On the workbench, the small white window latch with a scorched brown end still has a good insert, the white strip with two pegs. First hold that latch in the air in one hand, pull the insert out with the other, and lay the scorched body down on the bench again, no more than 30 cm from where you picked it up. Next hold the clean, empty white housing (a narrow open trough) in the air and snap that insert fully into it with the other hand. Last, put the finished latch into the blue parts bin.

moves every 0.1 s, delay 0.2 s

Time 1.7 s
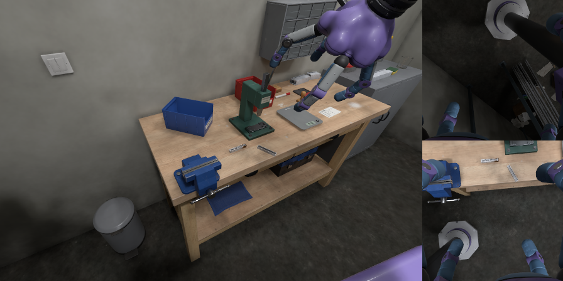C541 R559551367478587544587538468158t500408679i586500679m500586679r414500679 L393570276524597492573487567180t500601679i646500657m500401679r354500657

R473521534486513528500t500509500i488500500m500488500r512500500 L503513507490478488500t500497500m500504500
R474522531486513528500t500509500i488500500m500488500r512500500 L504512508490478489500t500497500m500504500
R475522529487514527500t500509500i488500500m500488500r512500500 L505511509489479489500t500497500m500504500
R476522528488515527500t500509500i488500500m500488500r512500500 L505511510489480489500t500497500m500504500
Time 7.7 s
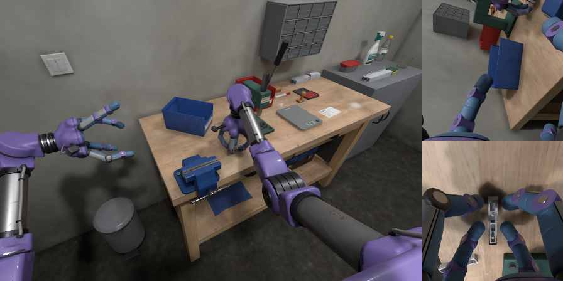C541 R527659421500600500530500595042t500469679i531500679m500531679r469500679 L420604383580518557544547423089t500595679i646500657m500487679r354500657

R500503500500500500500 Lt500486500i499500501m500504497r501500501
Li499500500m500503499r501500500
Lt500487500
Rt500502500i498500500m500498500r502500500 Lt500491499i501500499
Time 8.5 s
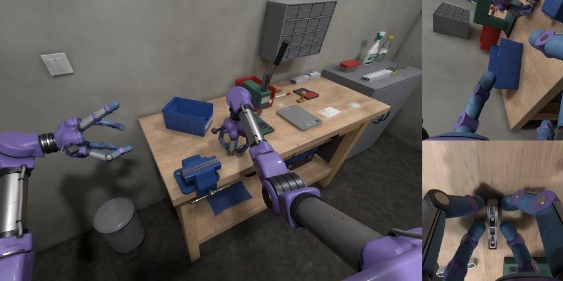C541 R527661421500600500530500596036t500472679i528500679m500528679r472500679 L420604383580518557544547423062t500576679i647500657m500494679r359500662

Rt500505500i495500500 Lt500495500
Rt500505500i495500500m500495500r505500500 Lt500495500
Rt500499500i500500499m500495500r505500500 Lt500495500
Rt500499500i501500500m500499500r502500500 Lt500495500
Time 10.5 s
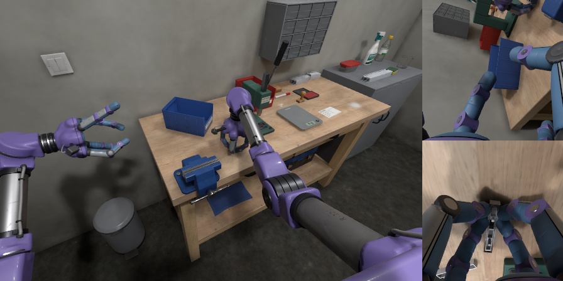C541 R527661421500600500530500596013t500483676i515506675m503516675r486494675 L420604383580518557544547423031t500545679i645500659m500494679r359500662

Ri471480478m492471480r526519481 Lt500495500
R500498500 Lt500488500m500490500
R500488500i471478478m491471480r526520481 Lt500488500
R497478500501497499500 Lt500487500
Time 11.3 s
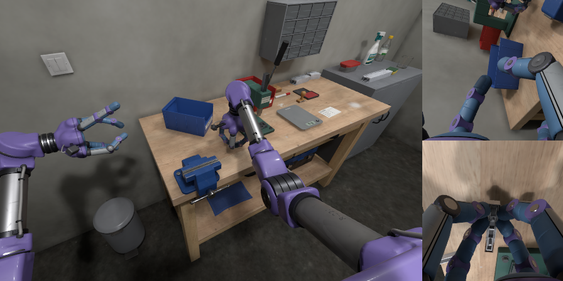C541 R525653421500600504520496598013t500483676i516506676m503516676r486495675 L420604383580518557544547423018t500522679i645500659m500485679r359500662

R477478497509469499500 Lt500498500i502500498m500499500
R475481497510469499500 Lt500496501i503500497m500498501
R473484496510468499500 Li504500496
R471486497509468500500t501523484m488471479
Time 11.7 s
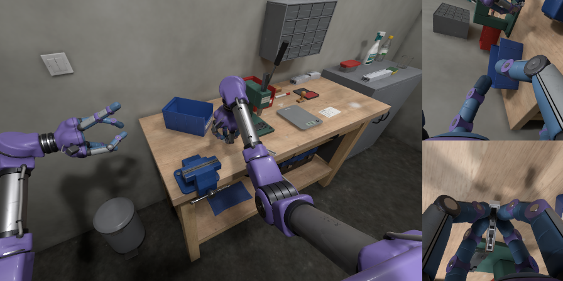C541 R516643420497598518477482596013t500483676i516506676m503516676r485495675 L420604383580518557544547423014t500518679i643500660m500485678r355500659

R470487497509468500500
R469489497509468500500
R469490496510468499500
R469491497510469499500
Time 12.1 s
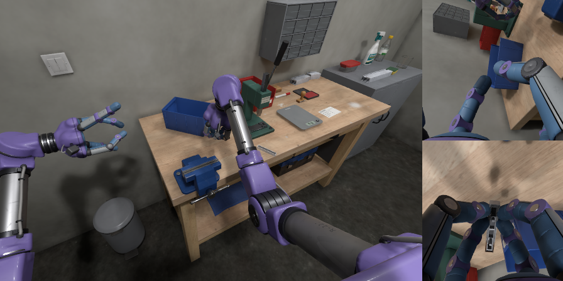C541 R504637419487595528437470572013t500483676i516506676m503516676r485495675 L420604383580518557544547423012t500516679i643500661m500484679r355500659

R468491497510469500500
R468492497510468500500t501523484i471476478m487471479
R469493496511468499500
R468494495512469499500
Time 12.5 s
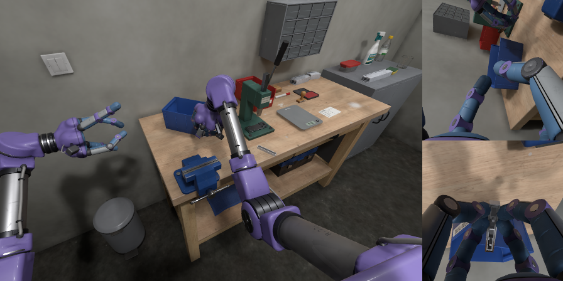C541 R490633418474591532412463531013t500483676i516506676m503516676r485495675 L420604383580518557544547423012t500516679i643500661m500484679r355500659

R469494495512469499500
R469495495512469499500 L501501501
R469495496512469499500t501523484m486471479 L502502502
R469496495512469499500 L504504505
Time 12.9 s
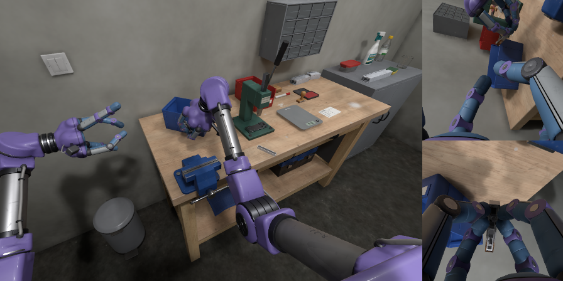C541 R476630416460586532408464482013t500483676i516506676m503516676r485495675 L420604384580518557544547423012t500516679i643500661m500484679r355500659

R469496495513469500500 L507506508
R469496494513470500500 L509508510
R469496494514470500500t501523484m485471479 L511510512
R470496494514470500500 L511511513
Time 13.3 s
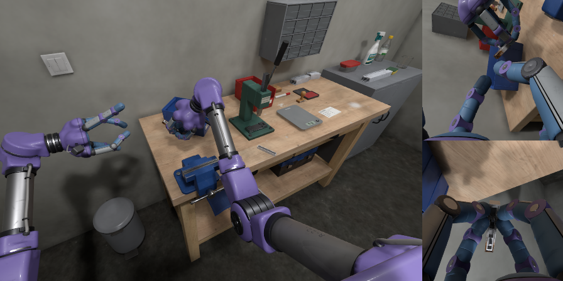C541 R462628413448581526426473438013t500483676i516506676m503516676r485495675 L422606386580518557544547423012t500516679i643500661m500484679r355500659

R472497494513472499500t501523484i472476478m484471479 L512511513
R474497495512475500500t501523484 L511510512
R478498495511478500500t501524484 L509508510
R482498495509481500500t501524484i472476479 L507507508
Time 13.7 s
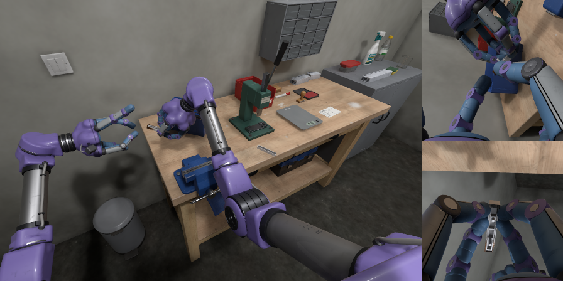C541 R449627410439578517459488409014t500483676i516506676m503516676r485495675 L427611391580518557543547423012t500516679i643500661m500484679r355500659

R485498496507485500500t501524484m484471479 L505505506
R489499497505490500500t501524484m483471479 L504503504
R495499499503495500500t501524484 L502501502
Rt501524484
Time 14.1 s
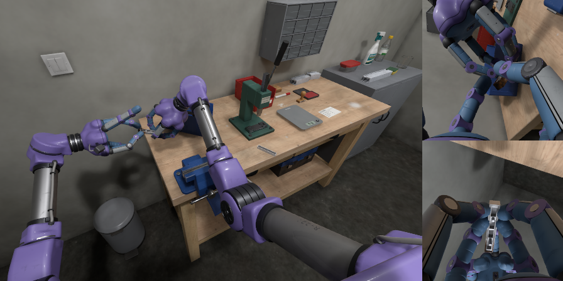C541 R442626408436576511484500401013t500483676i516506676m503516676r485495675 L430614395580518557543547423012t500516679i643500661m500484679r355500659

Rt501524484
Rt501524483
Rt501524483 L500501501
Rt502524483m482471478 L501502503500499501500
Rt502524483i473476479 L503504506
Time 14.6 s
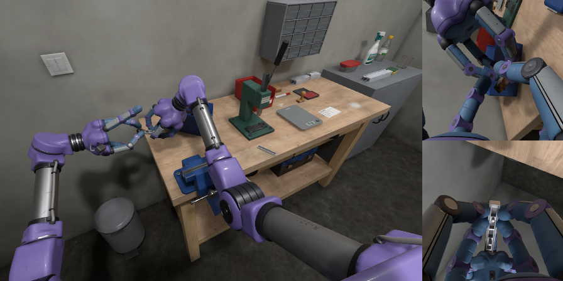C541 R441626408435576510486502401014t500483676i516506676m503516676r485495675 L430614395580518557544547423012t500516679i643500661m500484679r355500659

Rt502524483 L504505508499498501500
Rt502524483 L505506509499497501500
Rt502524483 L506505508
Rt502524483 L506505507500499501500
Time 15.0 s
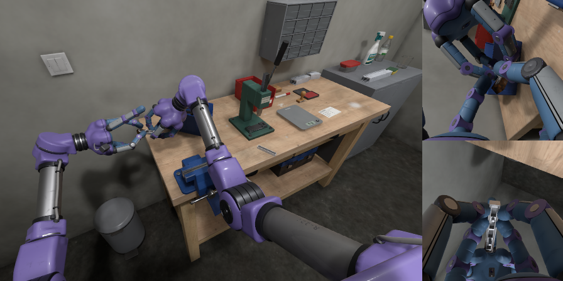C541 R441626408436576510486502401014t500483676i515506676m503517676r485495675 L431616398579520558545547424012t500516679i643500661m500484679r355500659

Rt502524483 L505503505
Rt502524483i473476480 L503503503
Rt502524483 L500504502
Rt502524483 L499504502
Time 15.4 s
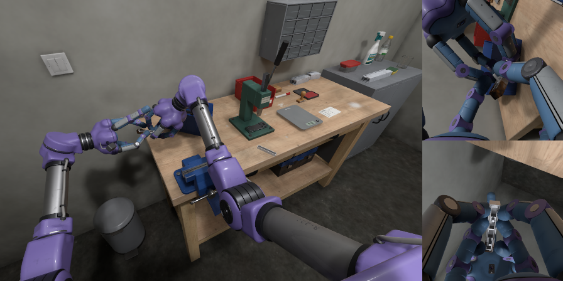C541 R441626408435576510486502401013t500483676i515506676m503517676r485495675 L434617400578520559545548425012t500516679i643500661m500484679r355500659

Rt502524483
Rt502524483
Rt502524483
Rt502524483
Rt502524483 Lt500495500i503500497m500505500
Rt502524483 L500500501
Rt502524483 L501500501t500494500m500505500
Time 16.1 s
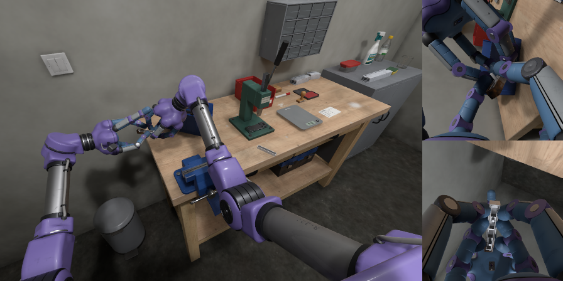C541 R441626408435576510486502401014t500483676i515506676m503517676r485495675 L434619401578520559545548425012t500516679i643500661m500484679r355500659

Rt502524483 Lt500498500m500506500
Rt502524483 Lt500500499m500506499
Rt502524483 Lt500497498m500504497r499500499
Rt502524483 Lt500495497i501500499m500504496r502500502
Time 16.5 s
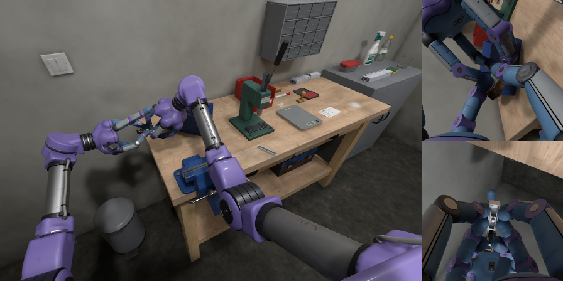C541 R441626408435576510486502401013t500483676i515506676m502517676r485495675 L434619401578520559545548425003t500511680i642500661m500489680r355500659

Rt502524483 Lt500494498i499500501m500504497r504500503
Rt502524483 Li498500501r504500504
Rt502524483 Lt500498499i499500500m500503499r501500501
Rt502524483 Lt500500499i501500499m500501500r496500497
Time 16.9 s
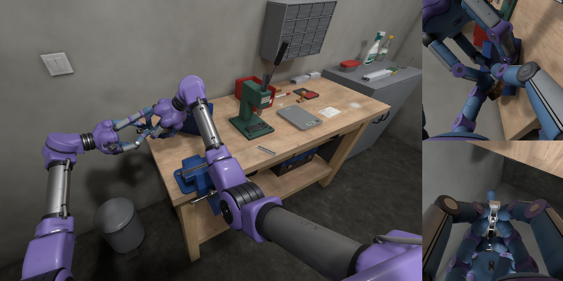C541 R441626408435576510486502401013t500483676i515506676m502517676r485495675 L434619401578520559545548425001t500510679i640500663m500490679r358500661

Rt502525483 Lt500503500i499500501m500499500r496500496
Rt502525482m482471478 Lt500504500m500496499
Rt502525482 Lt500505500i498500502m500496499
Rt502525482 Lt500503500i501500500
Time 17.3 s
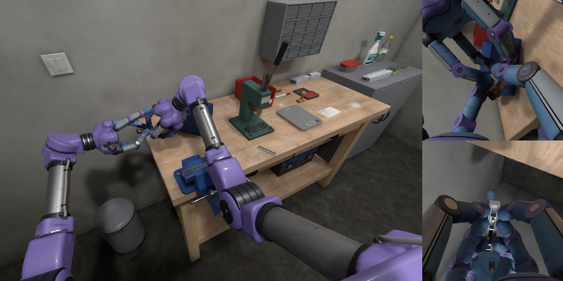C541 R441626408435576510486502401013t500484676i515506676m502517676r485495675 L434619401578520559545548425003t500511679i640500663m500489680r359500662

Rt502525482 Li504500497m500497500r494500495
Rt502525482 Li505500496r495500496
Rt502525482 Li506500495r495500496
Rt502525482 Lr495500496
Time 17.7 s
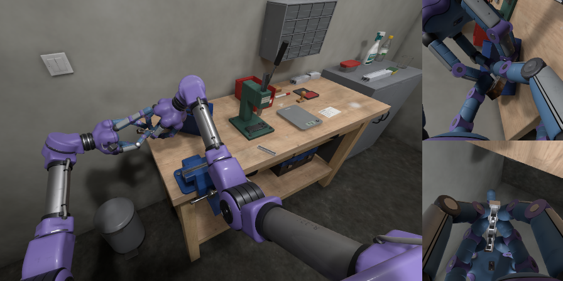C541 R441626408435576510486502401013t500484676i515506676m502517676r485495675 L434619401578520559545548425011t500516679i639500663m500485678r361500664

Rt502525482 Li503500497
Rt502525482
Rt502525482
Rt502525482 Lt500495500m500504501
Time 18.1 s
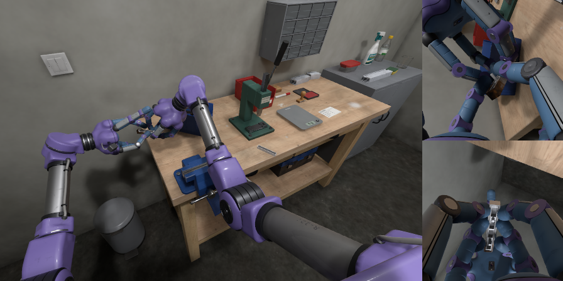C541 R441626408435576510486502401013t500484676i515506676m502517676r485495675 L434619401578520559545548425012t500516679i644500659m500484678r356500660

Rt502525482
Rt502525482 L499499500t500494500m500505500
Rt502525482 Lt500494499m500507499
Rt502525482 Lt500498499m500506499
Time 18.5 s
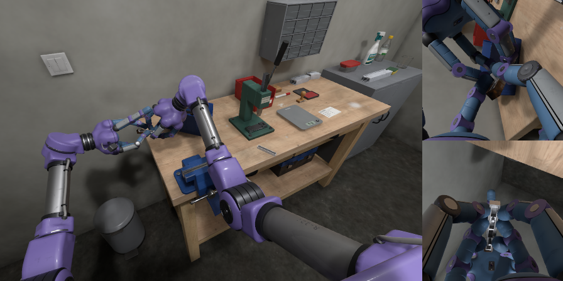C541 R441626408435576510486502401013t500484676i515506676m502517676r485495675 L434619401578520559545548425006t500512679i643500661m500487680r356500660

Rt502525482 Lt500497499m500502499
Rt502525482 Lt500494497i502500498m500506496r500500499
Rt502525482 Lt500492496i497500502m500507495r504500503
Rt502525482 Li495500504r506500505
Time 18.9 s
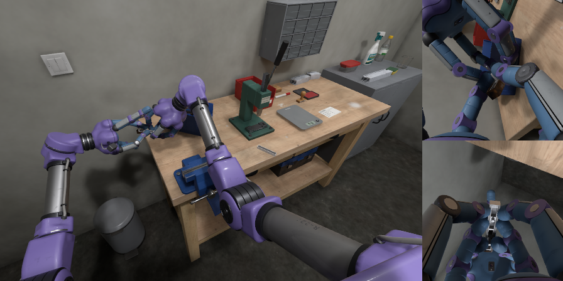C541 R441626408435576510486502401013t500484676i515506675m502517676r485495675 L434618401578520559545548425002t500511680i643500661m500490680r356500660

Rt502525482 Lt500495497i496500503m500505497r504500503
Rt502525482 L500500500r500500499
Rt502525482 Lt500493496i503500498m500509495r497500498
Rt502525482 Lt500488493i503500498m499515491r497500498
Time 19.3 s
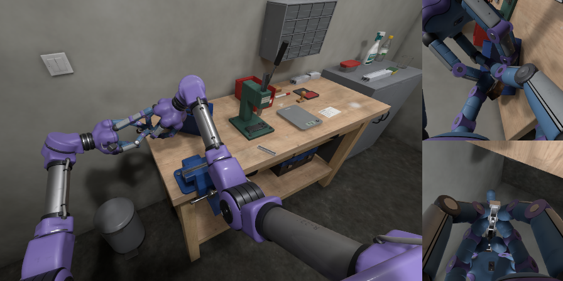C541 R441626408435576510486502401013t500484676i515506675m502517676r485495675 L434618401578520559545548425000t500510680i634500668m500490679r366500667

Rt502525482 Lt500484491i501500499m499520487r499500499
Rt502525481 Li497500502r502500502
Rt502525481 Li496500503r504500503
Rt502525482 Li494500504r505500503
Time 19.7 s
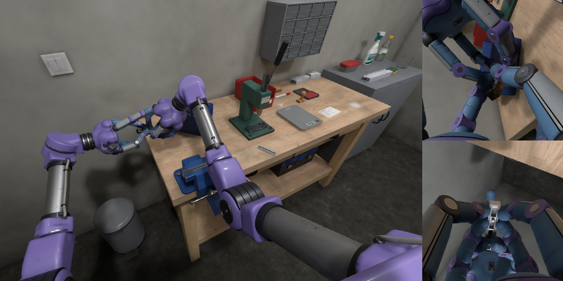C541 R441626408435576510486502401013t500484676i515506675m502517676r485495675 L434618401578520559545548425000t500509679i634500667m500490678r366500667

Rt502525482 Lr504500502
Rt502525482 Li498500501
Rt502525482 Li498500501m500520488r505500503
Rt502525482 L501499500i497500502r507500504
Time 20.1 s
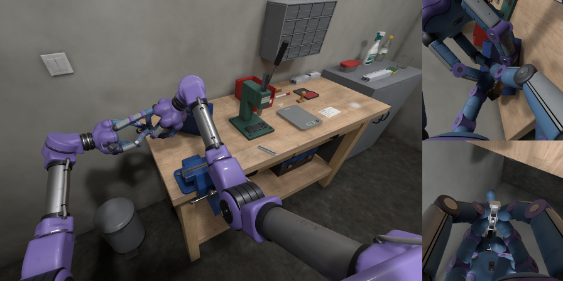C541 R441626408435576510486502401013t500484676i515506675m502517676r485495675 L434618401578520559545548425000t500509679i628500672m500490678r371500671

Rt502525482 L503496500
Rt502525482 L505495500
Rt502525482 Lt500484490i499500500m500521486r503500502
Rt502525481 Lt500481487i501500499m501526482r503500501
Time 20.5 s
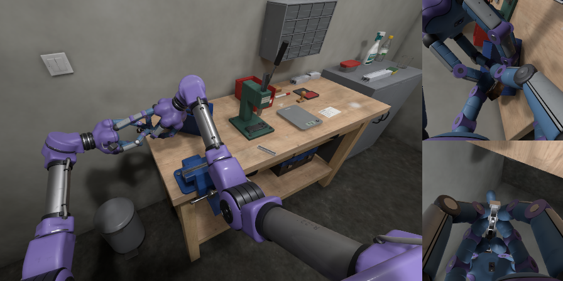C541 R441625408435576510486502401013t500484676i515506675m502517676r485495675 L434618401578521560545548425000t500509679i626500673m500490679r378500674

Rt502525482m482471479 L501498500500500500500t500478485i500500499m501530478
R499502500500500500500t502525482 Lt500476483i497500501m501534474
Rt502525482 Lt500474481i495500502m501537470r503500501
Rt502525482 Lt500471478i494500503m501540466
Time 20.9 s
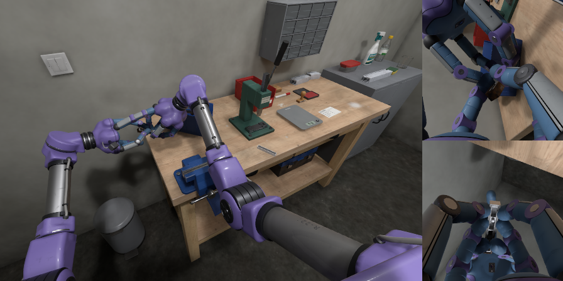C541 R441625408435575510486502401013t500484676i515506676m502516676r485495675 L435617401577521560545548425000t500508679i625500673m500491679r381500676

Rt502525482 L501498500i494500503m501541465r503500501
Rt502525482 L503496500t500471478i495500502
Rt502525482 L504495500
Rt502525482
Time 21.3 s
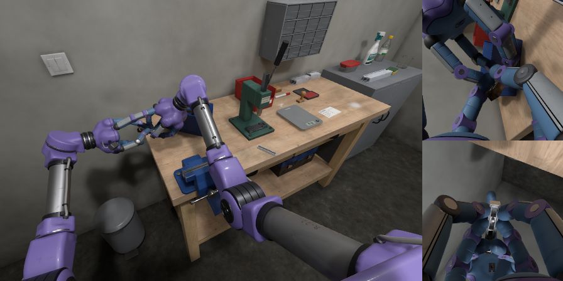C541 R441625408435575510486501401013t500484676i515506676m502516676r485495675 L435617401577521560545548425000t500508679i618500676m500491678r384500677

Rt502525481
Rt502525481 L502497500
Rt502526481r526523481
Rt502526481 L503497500t500470477m502542463
Rt502526481 L504495500
Rt502526481 L505494499t500469476m502543462
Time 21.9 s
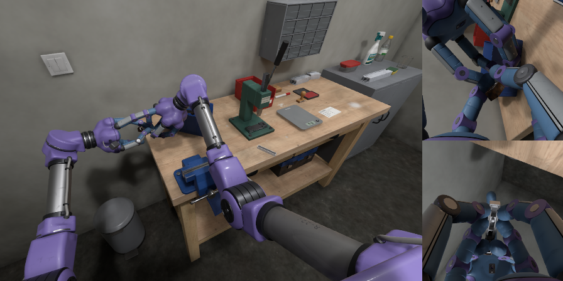C541 R441625408435575510487501401013t500484676i515506676m502516675r485495675 L435617401577521560545548425000t500508678i616500677m499491678r385500677

Rt502525481 Lt500470477i499500500m501542464
Rt502525481i474476480 Lt500476482i497500501m499535472r503500501
Rt502525481m482471478 Lt500481488i494500503m499528480r506500503
Rt502525481 Lt500486492i496500502m499522486r504500502
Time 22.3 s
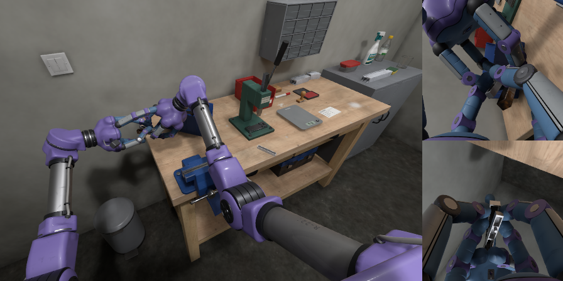C541 R441626408435575510487501401013t500484676i515506676m502517676r485495675 L437615401578521560545548425000t500507678i615500677m502491678r385500677

Rt502525481 Lt500488493i499500501m499519488r501500500
Rt502525481 Lt500488493i502500499m499517490r498500499
Rt502525481 Lt500489494i503500499m499515491r497500499
Rt502525481 Lt500490494m499514491r497500499
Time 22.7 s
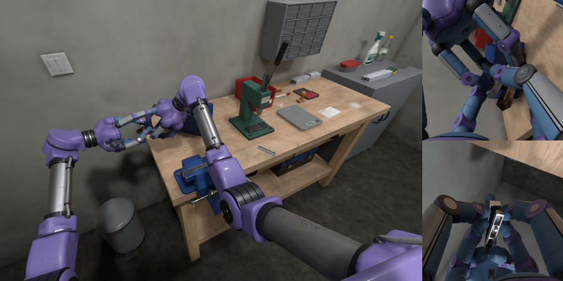C541 R441626408435575510486502401013t500484676i515506675m502517676r485495675 L437615401578521560545548425000t500508679i611500679m501491679r389500679

Rt502525481 Lt500491495i502500499m500514492r498500499
Rt502525481 Lm500513492
Rt502525482
Rt502525482 L499499500t500492495r499500500
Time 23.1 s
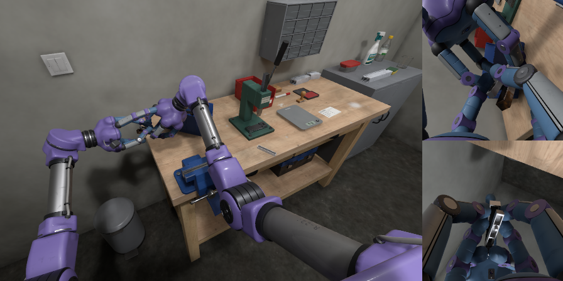C541 R441626408435575510486502401013t500484676i515506675m502517676r485495675 L437615401578521560545548425000t500508679i614500678m501490679r386500678

Rt502525482 L497497498i501500500m499513493
Rt502525482 L492494496
Rt502525482 L487489493m499512493
Rt502525482 L482485490t500492496
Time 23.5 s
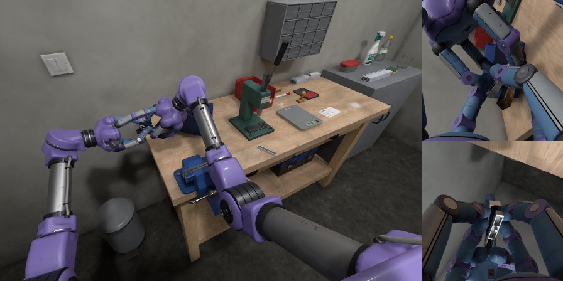C541 R441626408435575510486502401013t500484676i515506675m502517676r485495675 L436614401578521560545548425000t500509679i615500677m501490679r384500677

Rt502525482 L478482487
R503500500499502499500t502525482i474476481 L477483487
R511501502497506498500t502525482 L482487488502499499500
R521503504495511498500t502525482 L488493490504497498500
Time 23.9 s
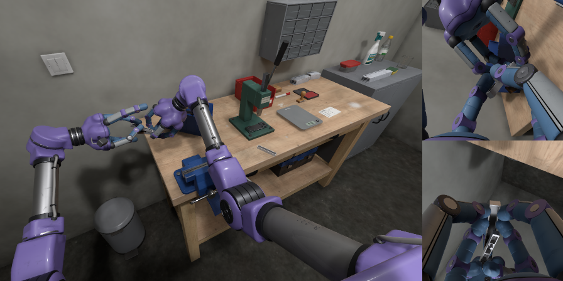C541 R441626408435575510486502401013t500484676i515506675m502517676r485495675 L429609397577521560545548425000t500509679i616500677m500490679r384500677

R531504506492516497500t502525482 L491498490506494498500t500491494m501514491
R538504507490521495500t502525482 L492501490508493497500t500492495m501513492
R546504508488525494500t502525482 L492502490508493497500t500490494m501516490
R550505508487528494500t502525482 L493502491507493497500t500488493m500518489
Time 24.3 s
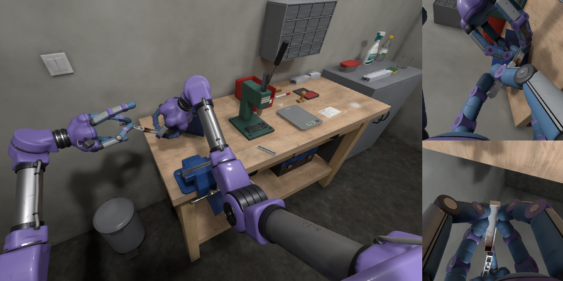C541 R449627410439578514471495404013t500484676i515506675m502517676r485495675 L423605392575517564549550429000t500509679i616500677m500490679r384500677

R553506509487529494500t502525482 L495501493506495497500t500490495m500515491
R553507508487530494500t502525482 L497501495504497498500i499500500r501500500
R553508508487530493500t502525482m482470478 Lt500493496m500512493
R552508507488531493500t502525482
